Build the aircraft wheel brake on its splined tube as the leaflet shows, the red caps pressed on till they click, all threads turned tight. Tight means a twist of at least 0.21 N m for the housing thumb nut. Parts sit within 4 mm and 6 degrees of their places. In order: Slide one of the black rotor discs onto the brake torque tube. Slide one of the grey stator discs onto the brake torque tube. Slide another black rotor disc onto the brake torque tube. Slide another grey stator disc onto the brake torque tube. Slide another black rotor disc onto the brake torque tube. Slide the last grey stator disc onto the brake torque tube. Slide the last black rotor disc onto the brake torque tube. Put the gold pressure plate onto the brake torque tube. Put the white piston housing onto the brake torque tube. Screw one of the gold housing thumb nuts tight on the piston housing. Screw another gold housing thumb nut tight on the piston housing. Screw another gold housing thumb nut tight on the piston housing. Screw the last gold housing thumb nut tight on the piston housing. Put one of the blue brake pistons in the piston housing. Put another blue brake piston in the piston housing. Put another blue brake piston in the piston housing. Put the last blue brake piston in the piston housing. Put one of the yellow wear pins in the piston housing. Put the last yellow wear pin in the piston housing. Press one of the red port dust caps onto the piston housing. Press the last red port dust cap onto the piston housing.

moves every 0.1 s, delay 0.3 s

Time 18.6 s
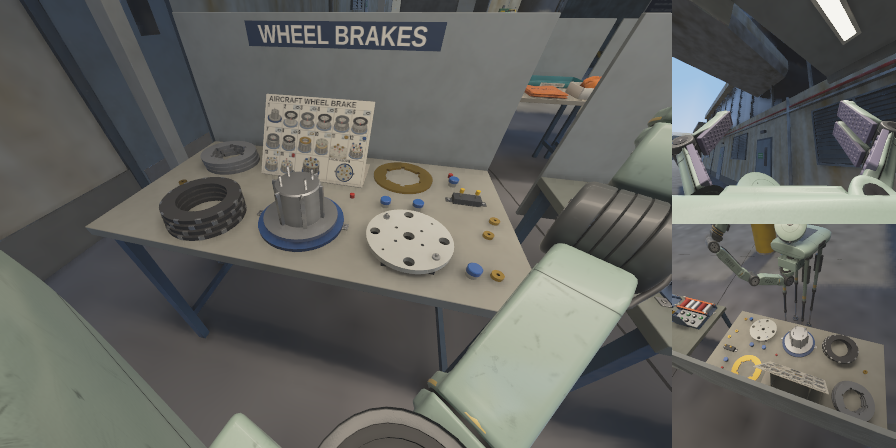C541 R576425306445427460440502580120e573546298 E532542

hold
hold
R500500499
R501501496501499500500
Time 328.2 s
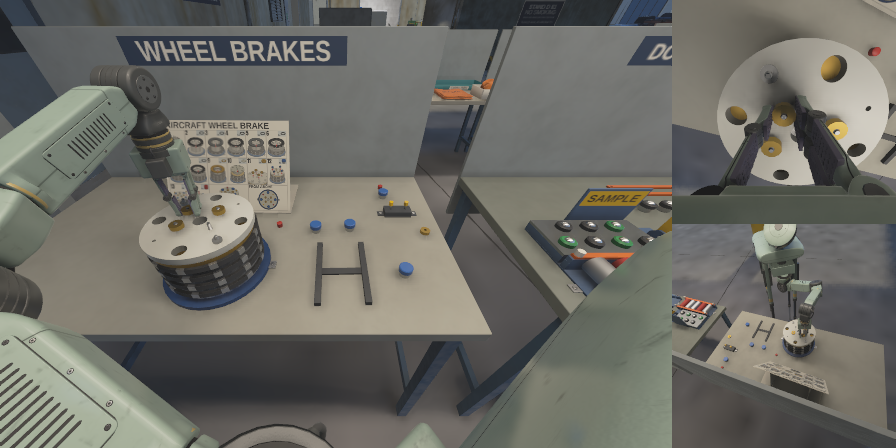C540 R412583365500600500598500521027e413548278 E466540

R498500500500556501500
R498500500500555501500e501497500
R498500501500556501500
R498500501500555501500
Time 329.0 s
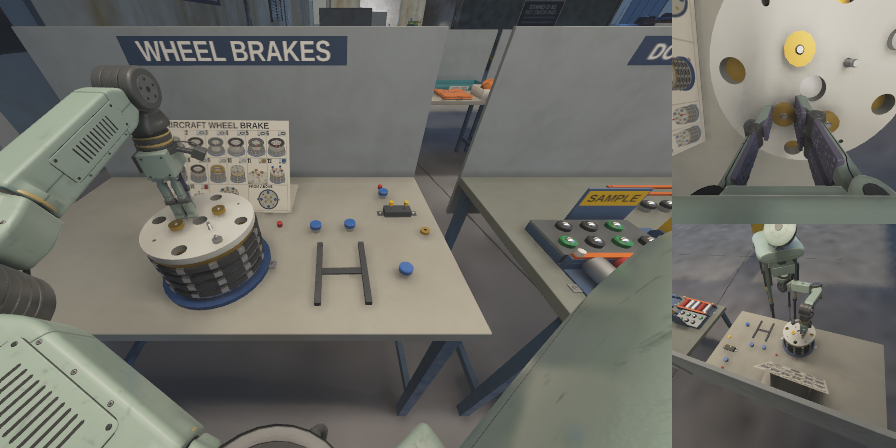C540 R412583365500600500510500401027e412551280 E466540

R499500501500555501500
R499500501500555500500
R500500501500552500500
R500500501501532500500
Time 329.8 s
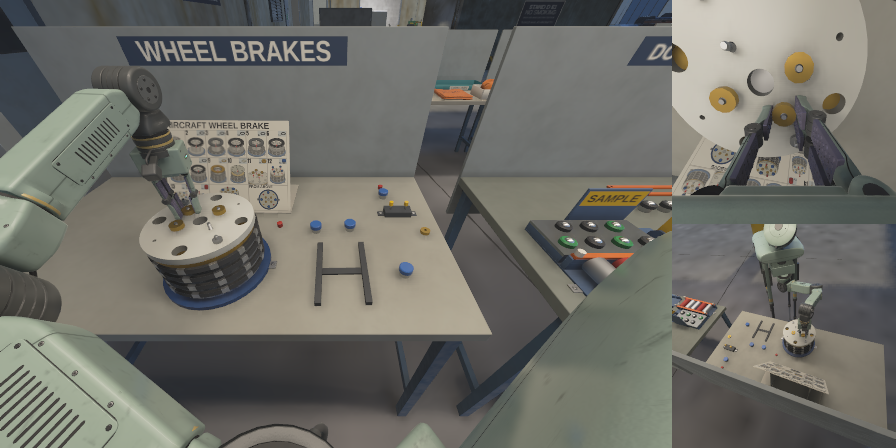C540 R412583365500600500403500474027e412553280 E466540

hold
hold
R500499500500502500500
R500498500500505500500
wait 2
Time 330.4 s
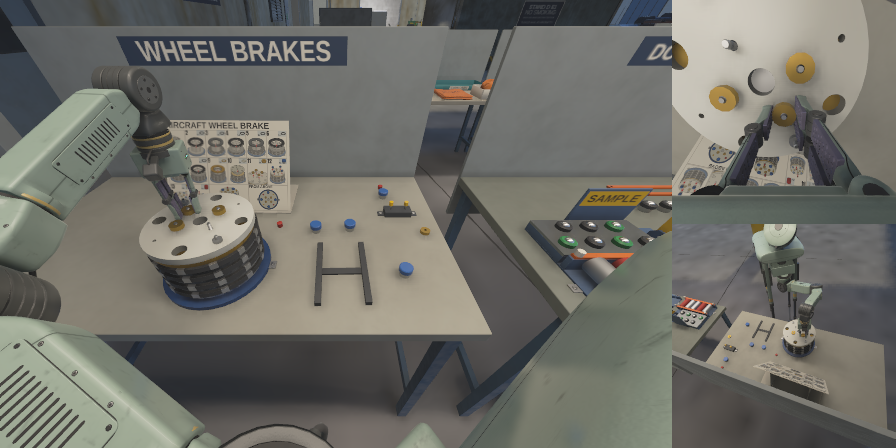C540 R412583365500600500404500471027e412553280 E466540

R500500500500500500500
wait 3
R500500500500500500512
hold
hold
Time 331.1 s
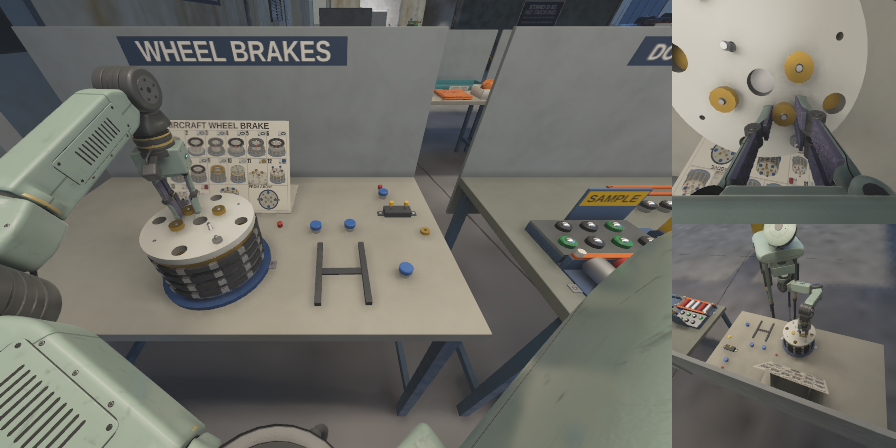C540 R412583365500600500404500474027e412553280 E466540

hold
hold
R500499500500501500500
R500497500500502500511
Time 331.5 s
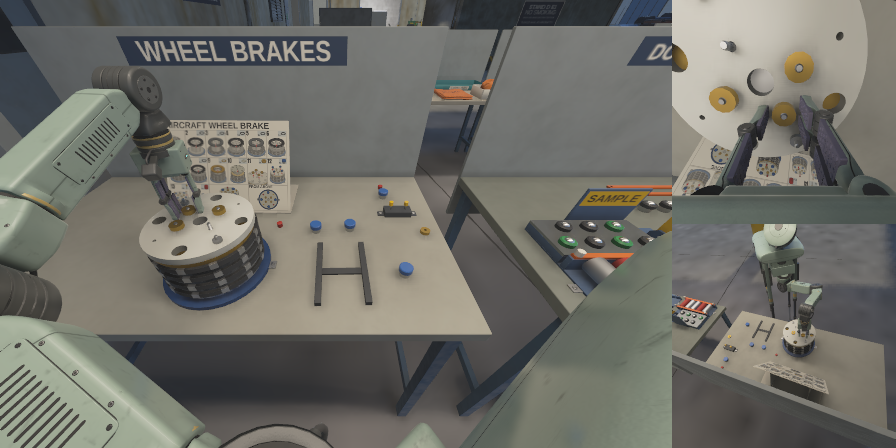C540 R412583365500600500404500474039e412553280 E466540

R501490500
R504482500
R518480502500494500500
R537485505500486500500
R552492508500479500500
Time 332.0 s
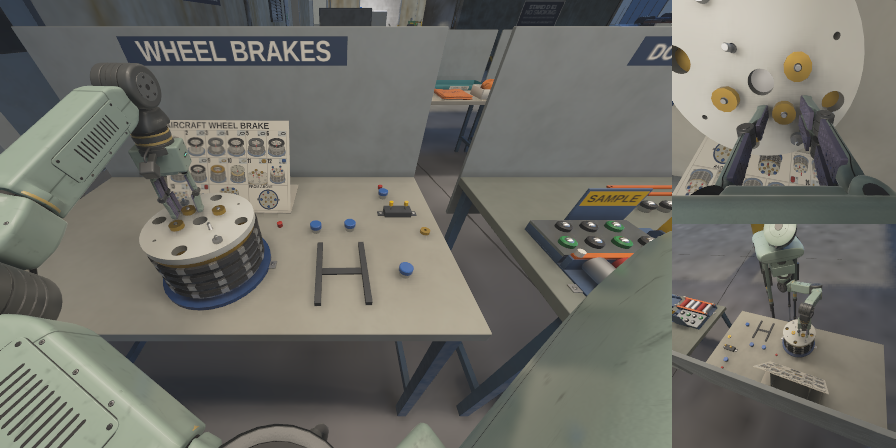C540 R412581365500600500403500475042e412552281 E466540

R559497509500475500500
R562503509500475500500
R563507509500477500500
R561511509500476500500
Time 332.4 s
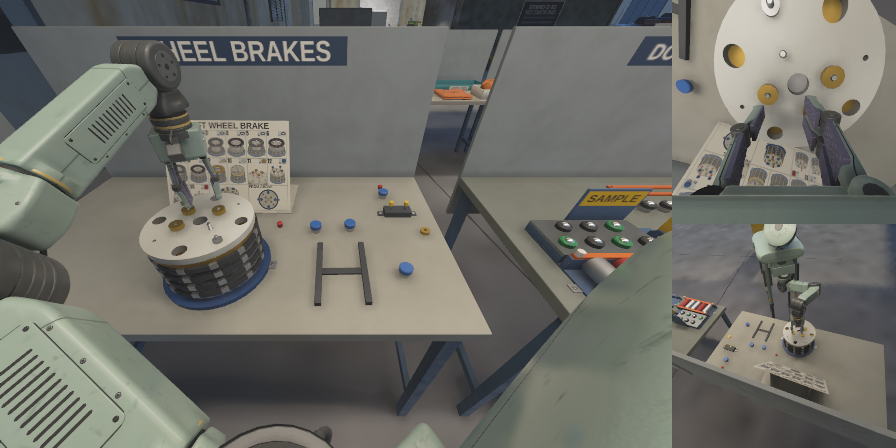C540 R426575367500600500409500458050e416547284 E466540

R561515509500474499500
R560517508500474499500
R560517508500474499500
R561517509500475500500
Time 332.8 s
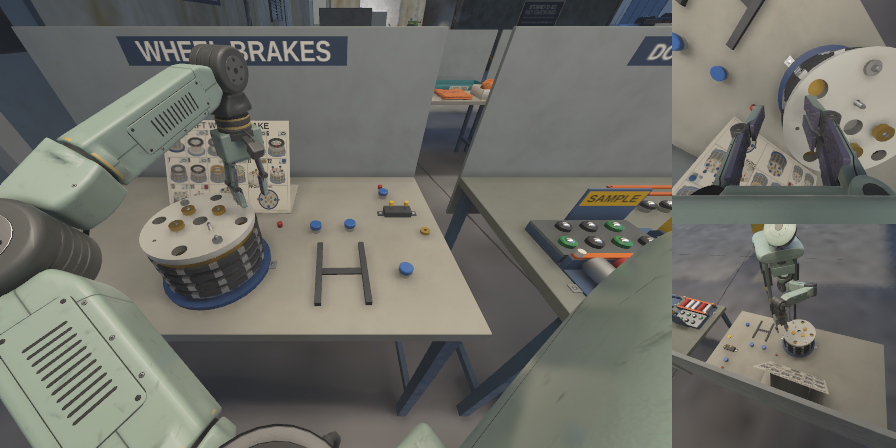C540 R453577371499600500431499428050e422545292 E466540

R560517509500476500500
R561517509500475499500
R560517508501475499500
R559516508501476500500e532508527
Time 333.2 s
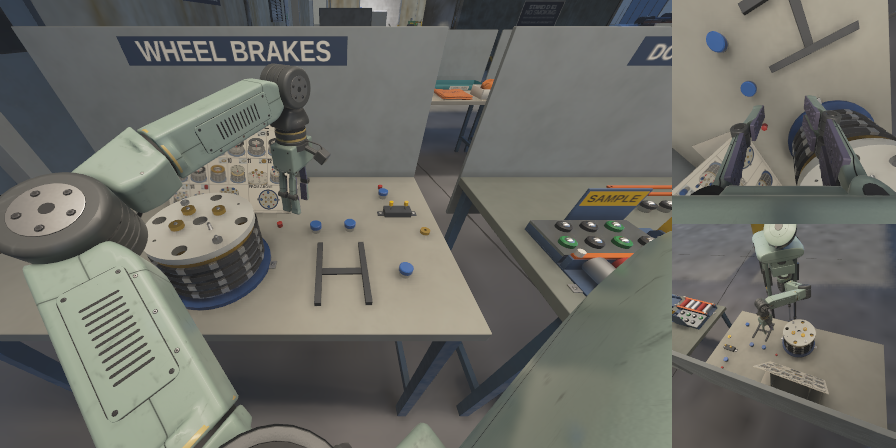C540 R480585375499600499463499407050e431543302 E466540

R560516509500475500500e536512529
R560517509500475499500
R560517509501476499500
R560517509501476500500
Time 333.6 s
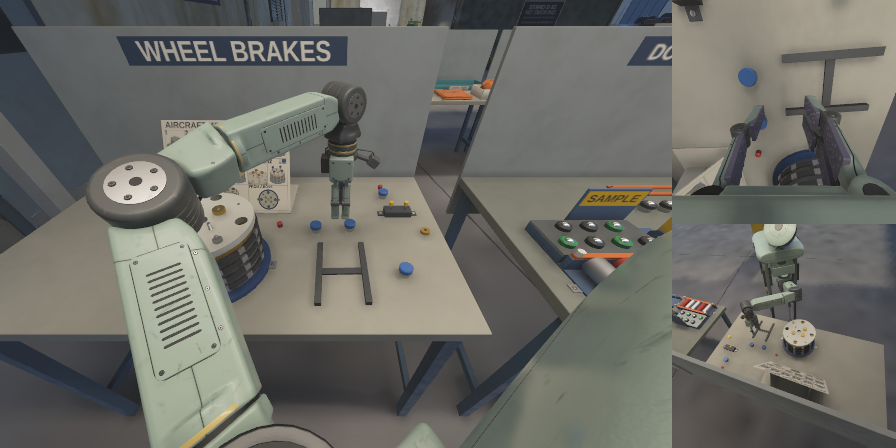C540 R506592378499600499499499400050e445544314 E466540

R561517509501475500500
R560518509501475500500
R560519508501475500500
R554522508501478500500
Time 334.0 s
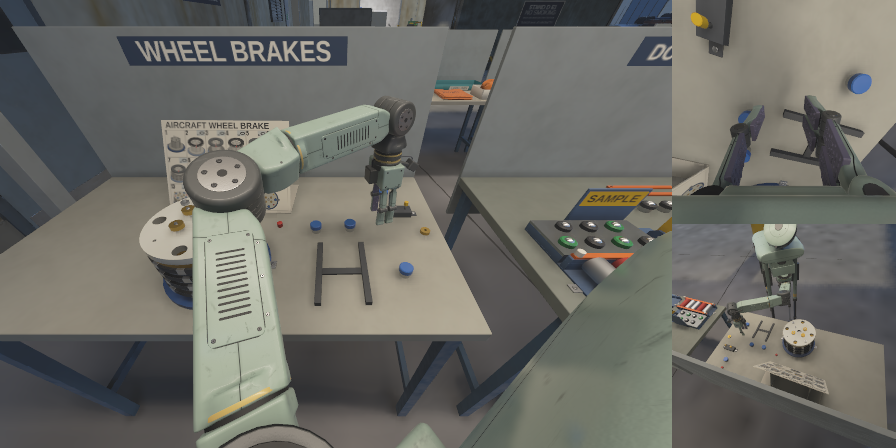C540 R533600382500600499535499406050e465547324 E466540

R547524507501481499500
R536521506501485499500
R525515505501490500500
R512508503501495500500
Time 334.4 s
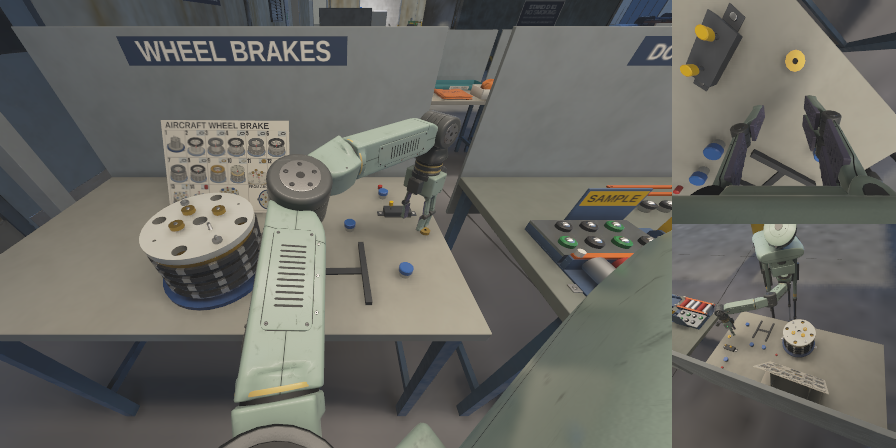C540 R558608385499600499566500425050e488552330 E466540

R504503501500498499500
hold
hold
hold
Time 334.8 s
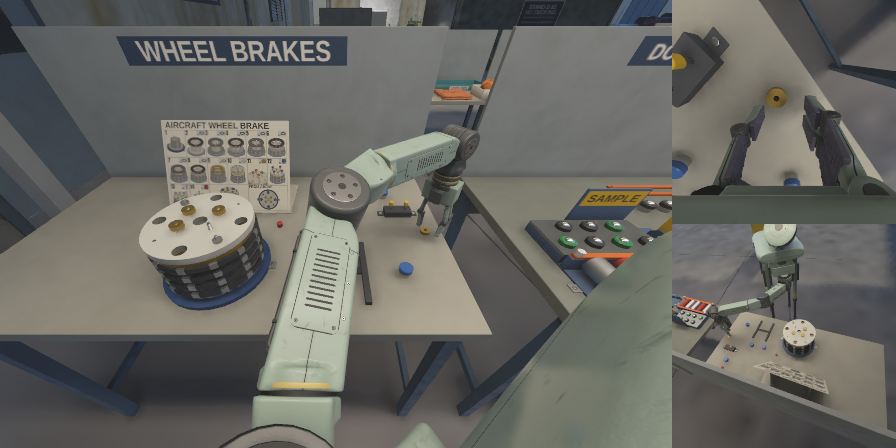C540 R570615387499600499577500436050e500557330 E466540

R499506506
R499513511500500500490
R500517510
R500516505
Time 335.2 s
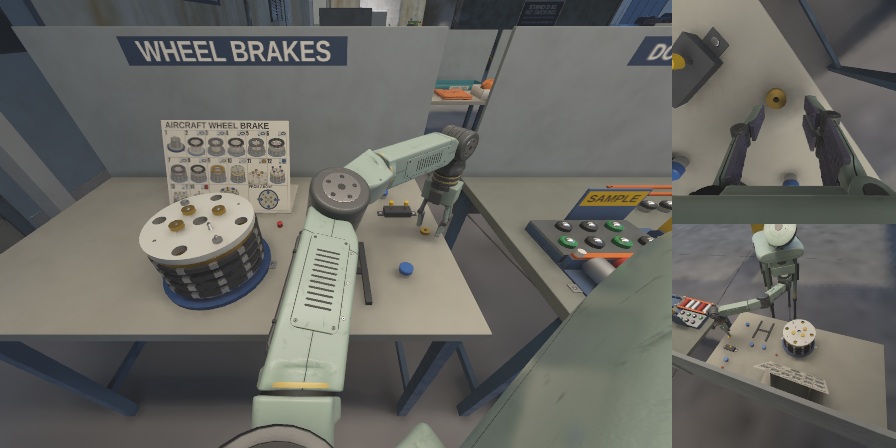C540 R570615387500600499577499437050e500557331 E466540

R499510502
hold
hold
hold
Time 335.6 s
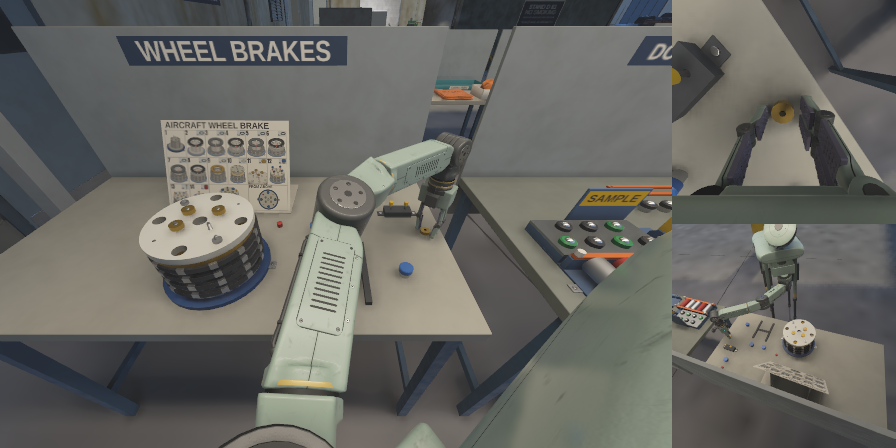C540 R570622391500600499577499437040e502561331 E466540

R500500500500500500485
hold
hold
hold
hold
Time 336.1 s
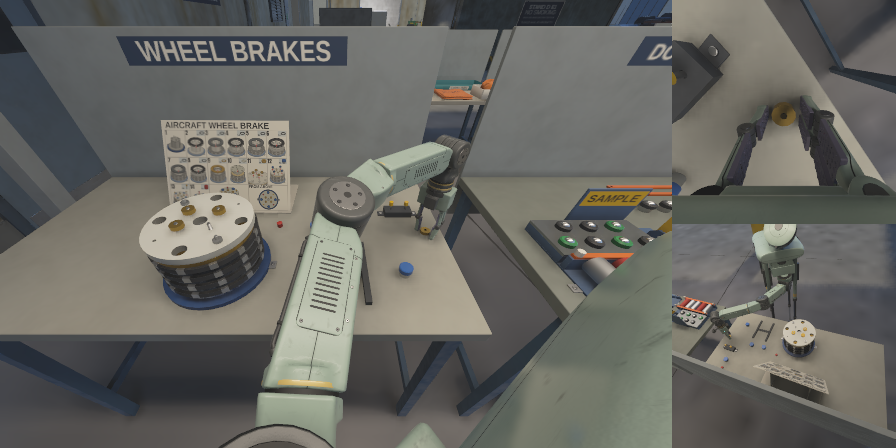C540 R570622391500600499577499437037e502562331 E466540

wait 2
R500499500
R500493500
R499483500
R490475497500495500500
R475469493500485500500
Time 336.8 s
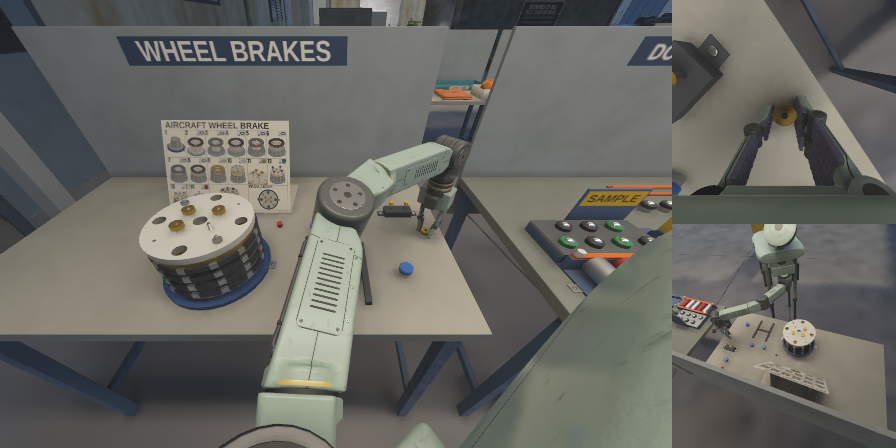C540 R570622391500600499577499437028e502562331 E466540

R461469491500477500500
R452472489500475500500
R446477486500470500500
R445481485499464500500e445487488
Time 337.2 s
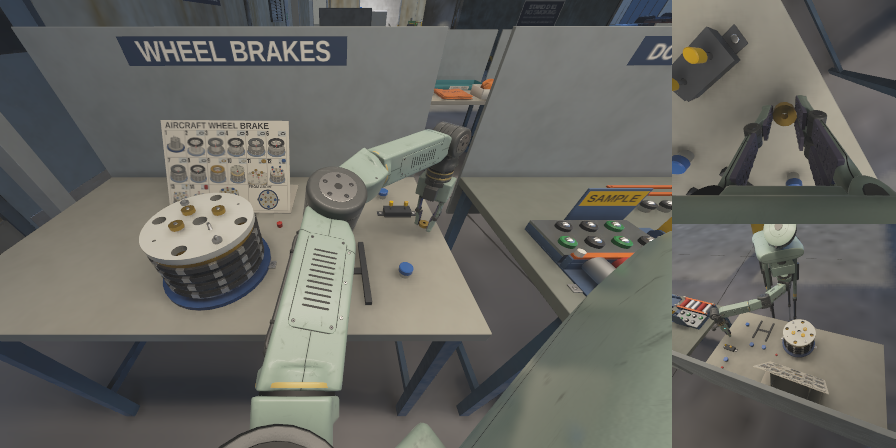C540 R564612389500600499584499445028e496556330 E466540

R444484486499460500500e446499488
R442485486499461500500e448497484
R440485485499463500500e450496480
R441484485499463501500e453497477
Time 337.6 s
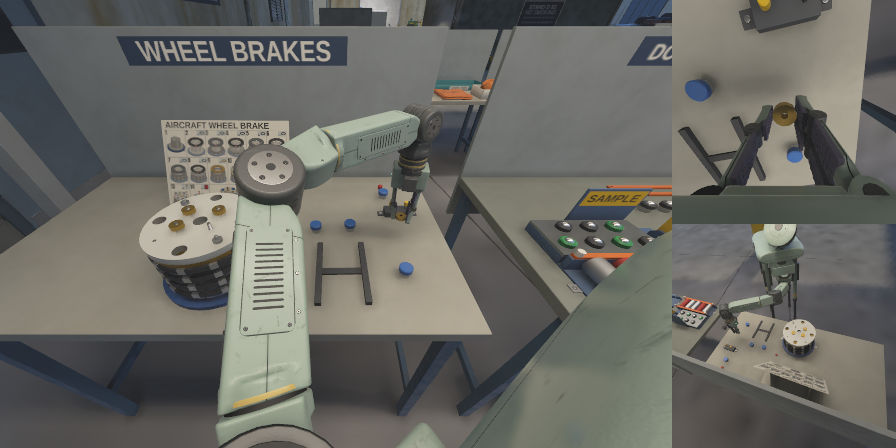C540 R543602384501600500599499487028e473546326 E466540

R441485485499463501500e457493473
R441485485499464500500e459498473
R439484485499462500500e460500470
R441485486499463500500e466494468
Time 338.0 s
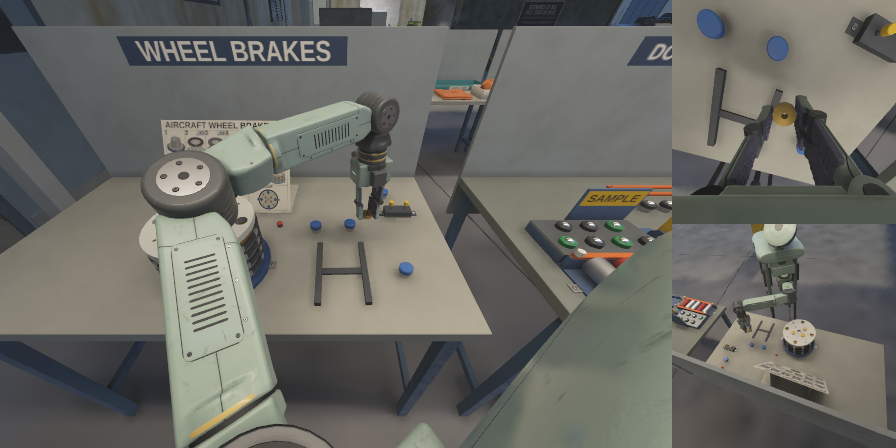C540 R517595378500600501590499544028e450545317 E466540

R442485485499464500500
R441484485499464500500
R441484486499463501500e475500469
R440485486499461501500e476503470
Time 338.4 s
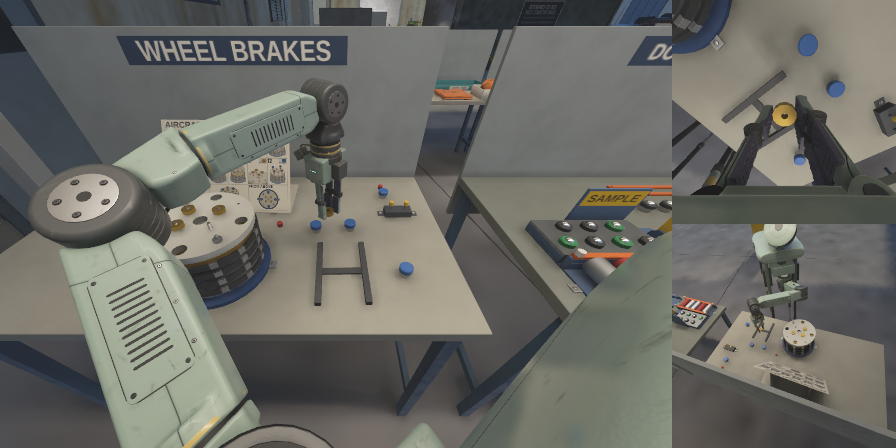C540 R491588371500600501553499585028e433543303 E466540

R440486485499462500500
R440485484499463500500
R443486485500465500500
R447488487500468501500
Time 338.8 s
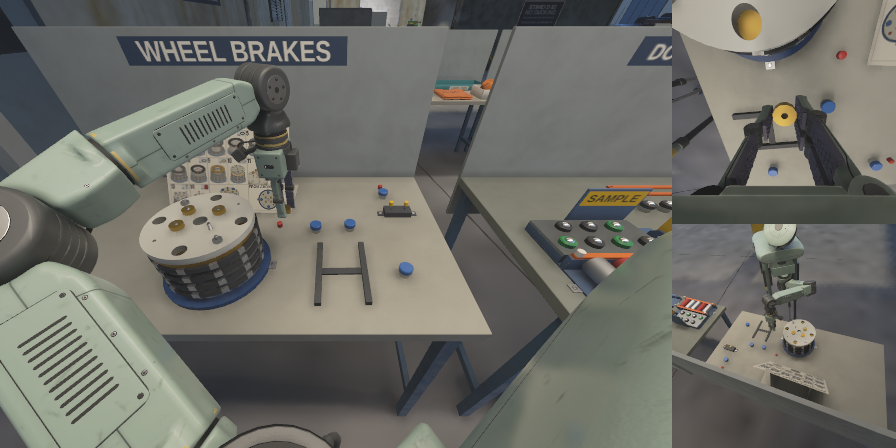C540 R466582365500600500500500600028e421541288 E466540

R458493490499475501500
R472499493499483501500
R486503497500491500500
R495502499
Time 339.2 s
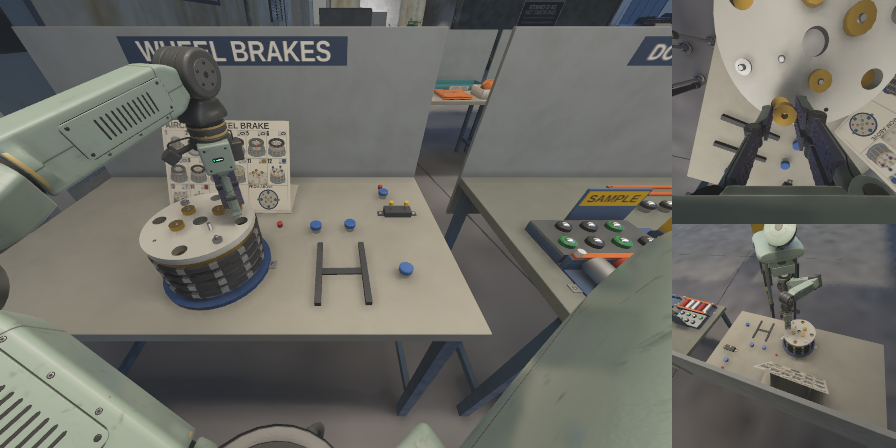C540 R441576358501600500449500586028e416537274 E466540

R499501500500500501500
hold
hold
hold
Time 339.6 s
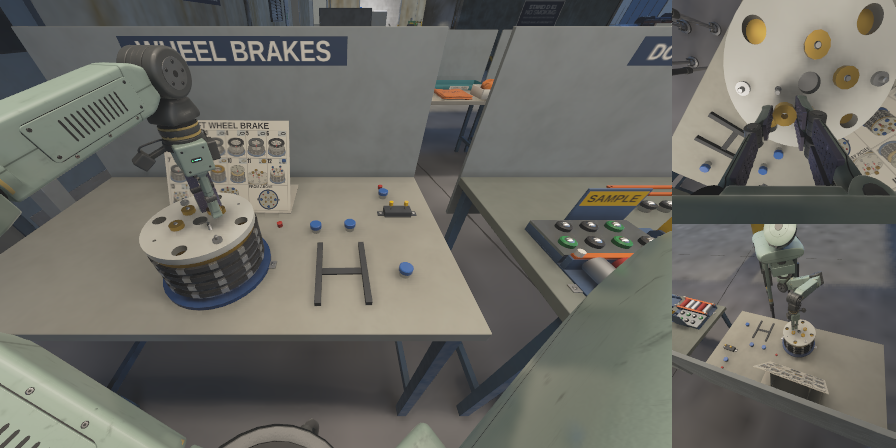C540 R433576356501600500436501576028e415536270 E466540

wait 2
R500500499
R499500497
R498501495
R497501495
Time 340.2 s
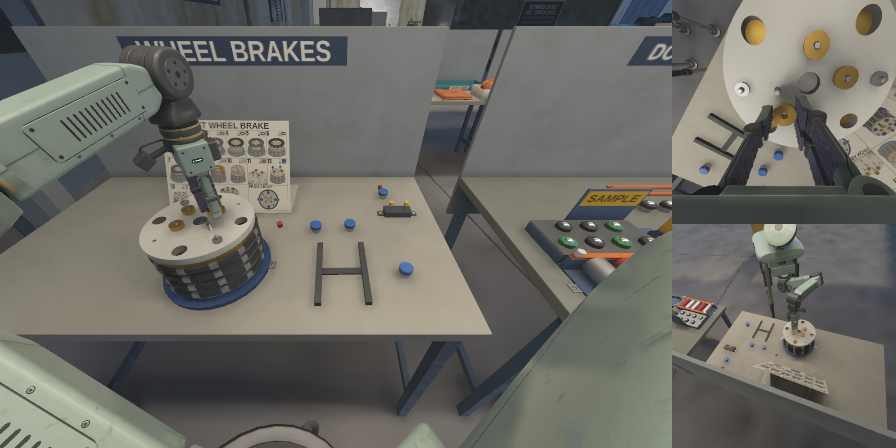C540 R433576356500600500436500577028e415536270 E466540

R497501495
R498501495
R498501495
R497501495
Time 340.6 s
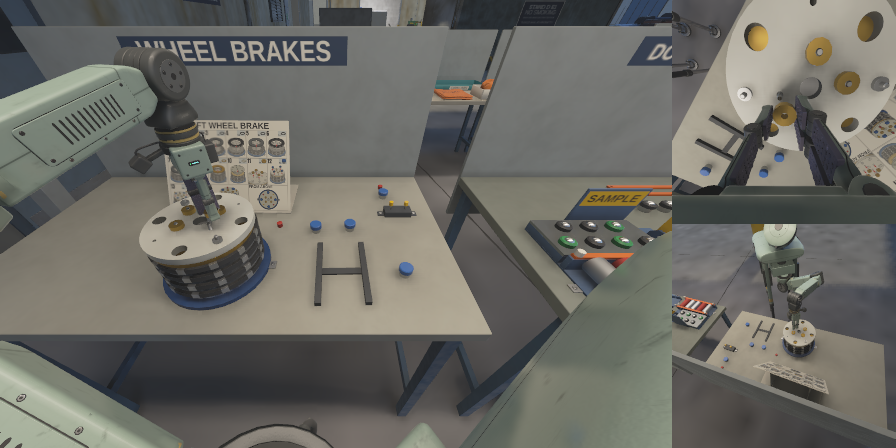C540 R432577354500600500436500577028e415536268 E466540

R497501495
R498501495
R499503497
R499505499e497506500
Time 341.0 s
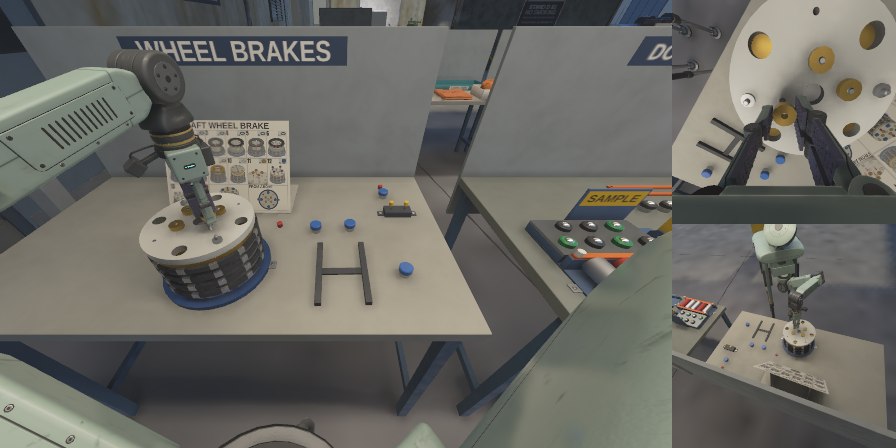C540 R431577352500600500436500577028e414536266 E466540

R499505500
R500505500
R500505500
R500506500
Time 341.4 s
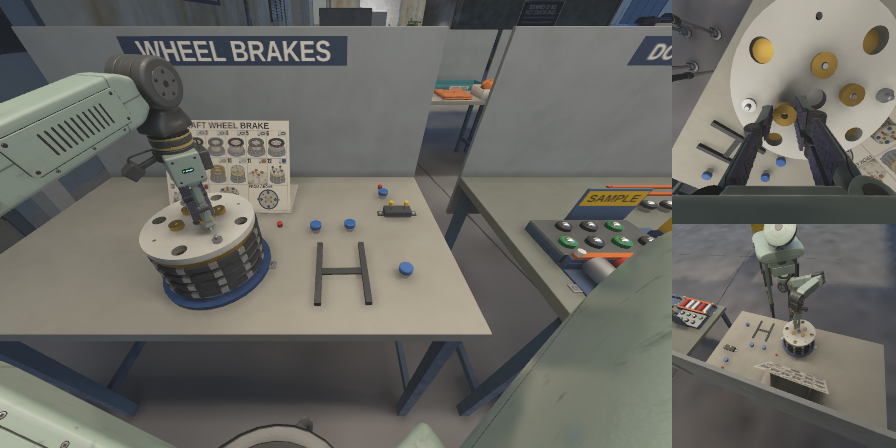C540 R430579351500600500436500577028e413537265 E466540

R500506500
R500505500
R500503500
hold
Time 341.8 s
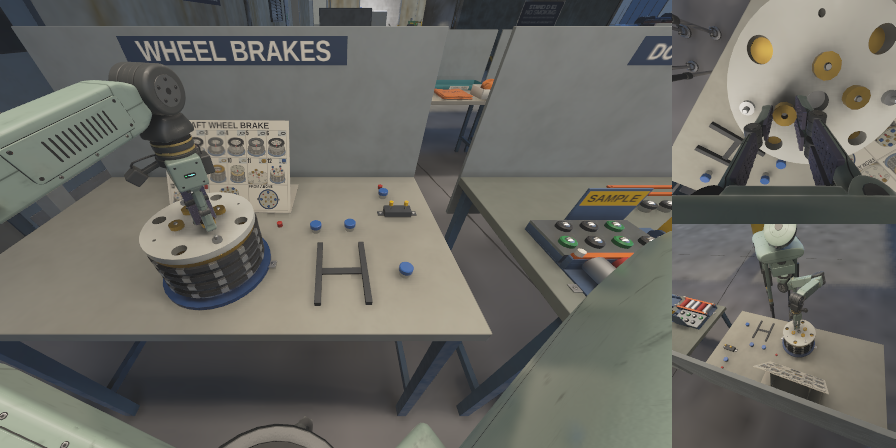C540 R430581351500600500436500577028e412539265 E466540

R500500500
R500499500
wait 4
R500498500500523499492
R500498500500546499500
R500499500500554500500
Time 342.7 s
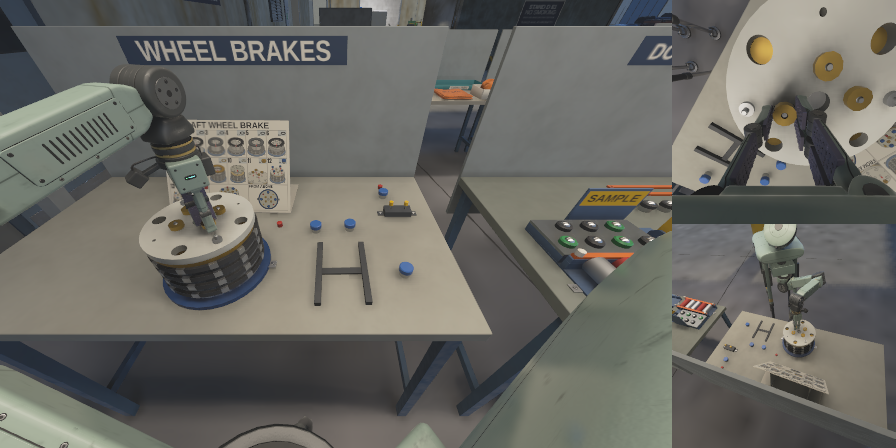C540 R430581351500600500436500577028e412539264 E466540

R500499500500555500500
R500499501500556500500
R500499501500555499500
R500499501500556499500e498506503
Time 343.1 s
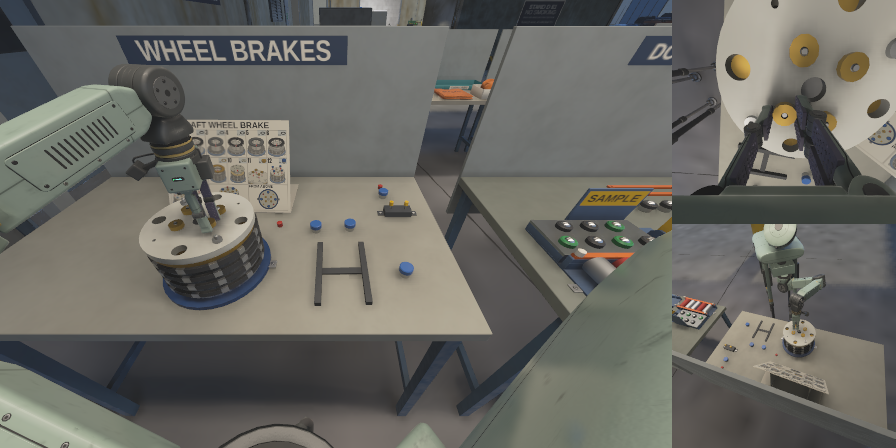C540 R430581351500600500484500599027e410543266 E466540

R500499501500556500500
R500499501501555500500e500499500
R500499501500556499500e501497499
R500499501500555500500e500500500
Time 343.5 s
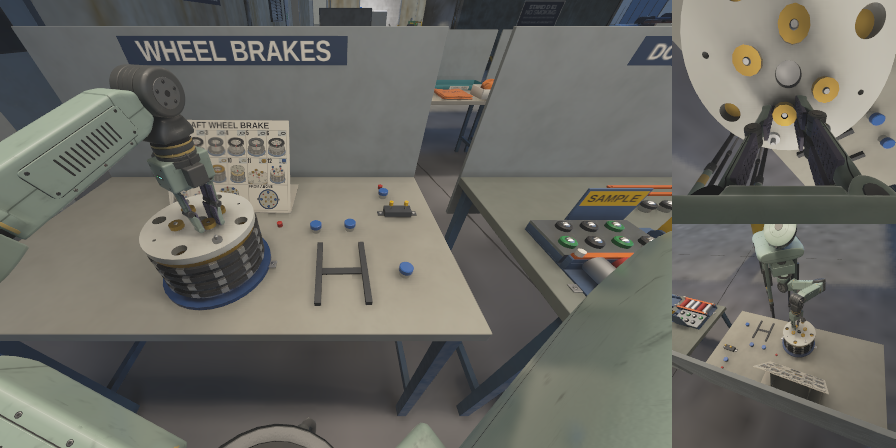C540 R430582351500600499563500578027e409549268 E466540

R500499501501554500500e501498499
R500499501501556499500
R500499501500557499500e501497499
R500499501500555500500
